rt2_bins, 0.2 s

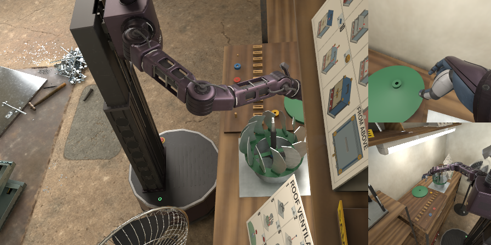R 638 -277 149, 14 34 -93, 97 -24 6, 28, tips 12 11 104, 13 68 105, 5 37 62, -8 34 55, -18 33 50. Base. Camera 379 -1284 1356, -13 62 -77, 98 -2 -18

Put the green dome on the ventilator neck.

0 134 154 106 146 131 125 165 128 128 128 128 128 128 128 128 128 128 128 128 128 128 128 128 128 128
